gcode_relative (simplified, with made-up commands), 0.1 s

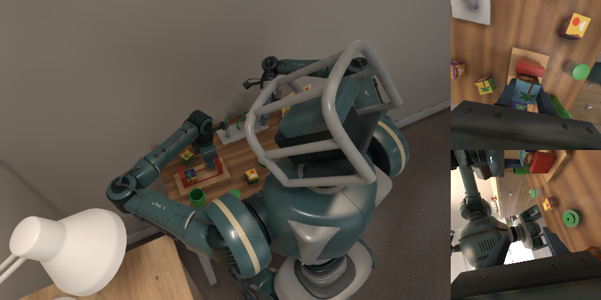R 399 -140 196, -67 62 -41, 37 -20 -91, 68. L 421 94 103, 0 -2 -100, -98 18 -1, 39. Base. Camera -166 327 969, 54 -28 -79, -53 -85 -6

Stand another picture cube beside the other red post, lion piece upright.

T2 G91 G1 X-0.3 Y-0.8 Z-12.7 A0.0 B0.0 C0.0 S33.5
